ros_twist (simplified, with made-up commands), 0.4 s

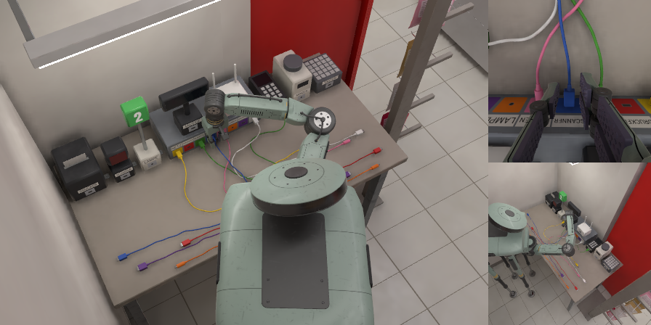R 608 256 72, 7 4 -100, -51 86 0, 26. Base. Camera -577 99 1771, 54 2 -84, 3 -100 -1

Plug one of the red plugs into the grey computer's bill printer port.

twist: {linear: {x: -0.096, y: -0.153, z: 0.068}, angular: {x: 0.01, y: -0.02, z: -0.61}}
gripper: {position: 0.031}
cmd_vel: {linear: {x: 0.000, y: 0.000}, angular: {z: 0.000}}
